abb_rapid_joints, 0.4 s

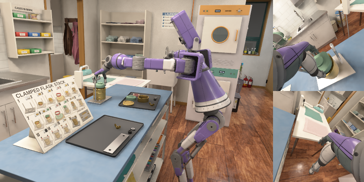R joints 100 85 -74 98 69 -60 36, 507 -482 168, 1 2 -100, 95 -30 1, 96, tips 15 -9 124, 24 103 125, 6 103 125, -10 40 66. L joints 115 32 -96 51 73 -55 37, 725 272 147, -1 0 -100, -98 -18 1, 71, tips 15 -5 125, 24 -90 125, 6 -91 125, -10 -43 56. Torso joints 451. Base. Camera -267 1465 536, 46 -84 -28, -87 -49 4
T_ROB_R: MoveAbsJ [99.8,85.2,-74.2,97.9,69.3,-59.9,35.6], vmax, fine, tool0;
T_ROB_R: g_MoveTo 96.0;
T_ROB_R: Set_thumb [15.2,-9.4,123.8];
T_ROB_R: Set_index [23.6,102.7,125.0];
T_ROB_R: Set_middle [6.3,103.4,125.1];
T_ROB_R: Set_ring [-9.9,40.2,65.6];
T_ROB_L: MoveAbsJ [114.8,32.0,-96.2,50.9,73.4,-55.2,36.5], vmax, fine, tool0;
T_ROB_L: g_MoveTo 70.7;
T_ROB_L: Set_thumb [14.8,-4.8,124.7];
T_ROB_L: Set_index [23.8,-90.2,125.3];
T_ROB_L: Set_middle [6.2,-90.8,125.3];
T_ROB_L: Set_ring [-9.9,-42.8,55.9];
Set_torso [451.3];
Set_base [0.0,0.0,0.0];

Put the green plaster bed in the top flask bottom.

T_ROB_R: MoveAbsJ [99.8,85.2,-74.2,97.8,69.4,-59.8,35.5], vmax, fine, tool0;
T_ROB_R: Set_thumb [15.4,-9.4,124.3];
T_ROB_R: Set_index [23.7,102.7,125.0];
T_ROB_R: Set_middle [6.2,103.3,125.1];
T_ROB_R: Set_ring [-9.9,40.2,65.7];
T_ROB_L: MoveAbsJ [114.7,31.5,-96.2,49.9,73.4,-54.6,35.9], vmax, fine, tool0;
T_ROB_L: g_MoveTo 56.2;
T_ROB_L: Set_thumb [17.0,-38.4,120.2];
T_ROB_L: Set_index [22.6,-72.7,125.1];
T_ROB_L: Set_middle [6.5,-75.1,123.3];
T_ROB_L: Set_ring [-9.9,-42.9,55.8];
Set_base [-0.1,0.2,0.0];
